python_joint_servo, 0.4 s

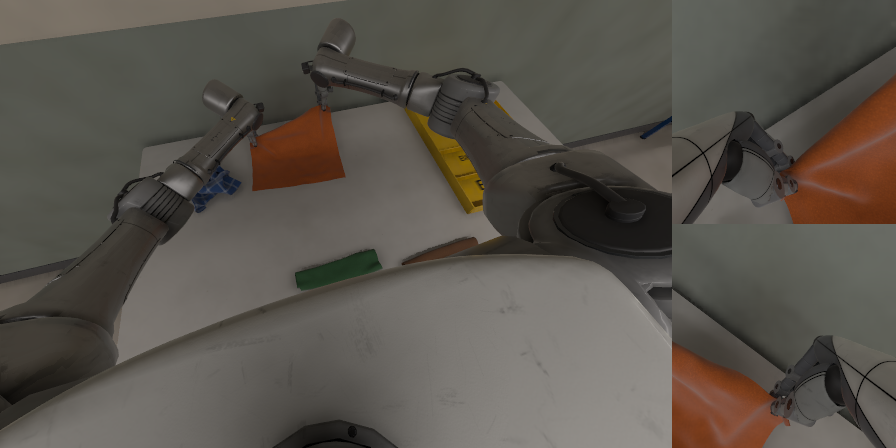R joints 61 37 -59 73 50 -66 49, 807 -200 937, -13 3 -99, 99 1 -13, 0, tips 17 43 135, 26 53 135, 6 52 136, -11 47 60. L joints 57 13 -47 55 30 -66 47, 806 68 856, -14 -4 -99, -99 -1 14, 0, tips 17 -40 135, 27 -52 135, 7 -52 135, -11 -47 60. Torso joints 784. Base. Camera 117 -20 1461, 41 -14 -90, -31 -95 0
right.servo_j([1.067, 0.651, -1.027, 1.280, 0.873, -1.145, 0.849])
right.gripper.move(0.000)
right.move_thumb(0.017, 0.043, 0.135)
right.move_index(0.026, 0.053, 0.135)
right.move_middle(0.006, 0.052, 0.136)
right.move_ring(-0.011, 0.047, 0.060)
left.servo_j([0.987, 0.235, -0.829, 0.965, 0.529, -1.154, 0.824])
left.gripper.move(0.000)
left.move_thumb(0.017, -0.040, 0.135)
left.move_index(0.027, -0.052, 0.135)
left.move_middle(0.007, -0.052, 0.135)
left.move_ring(-0.011, -0.047, 0.060)
torso.move(0.784)
base.move(0.000, 0.000, 0.000)

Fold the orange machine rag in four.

right.servo_j([1.014, 0.703, -1.044, 1.421, 0.767, -1.137, 0.976])
right.move_thumb(0.020, 0.063, 0.128)
right.move_index(0.022, 0.043, 0.131)
right.move_middle(0.005, 0.043, 0.130)
left.servo_j([0.934, 0.280, -0.860, 1.087, 0.466, -1.135, 0.880])
left.move_thumb(0.019, -0.060, 0.127)
left.move_index(0.023, -0.043, 0.131)
left.move_middle(0.006, -0.043, 0.131)
